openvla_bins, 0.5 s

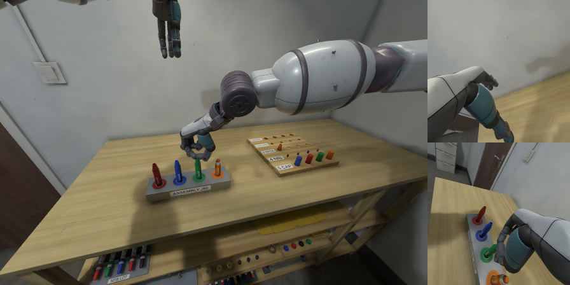R -56 55 486, -1 86 51, -87 -26 42, 0, tips 24 48 131, 28 64 133, 9 54 85. L -136 -298 469, 0 86 52, 41 47 -78, 119, tips 22 14 152, 30 -130 154, 6 -130 154. Base. Camera 1262, 0 -86 -51

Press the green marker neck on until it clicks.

146 93 118 128 128 128 51 128 107 130 124 152 130 127 128 135 128 128 128 128 128 128 255 128 128 128 128 128 128 128 128 128 128 128 128
